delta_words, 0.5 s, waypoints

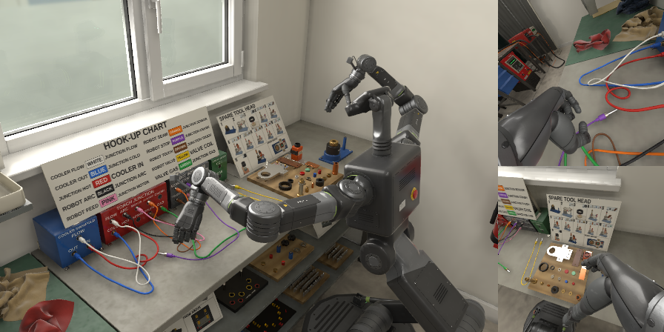R 405 643 1771, -15 79 -60, -70 34 63, 96, tips 15 -12 123, 21 106 124, 4 106 125, -13 107 122, -28 104 102. L -214 898 1150, -21 98 6, 25 -1 97, 8, tips 18 -30 107, 18 -64 108, 7 -43 75, -10 -40 66, -21 -39 60. Base. Camera 974, 1 47 88, 100 -2 0

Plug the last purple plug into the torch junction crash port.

R right 0 tipaway 0t500500500 L down 7 near 10 tipaway 0t500500499i500500500m500500500r500499500l500500500 B500500500
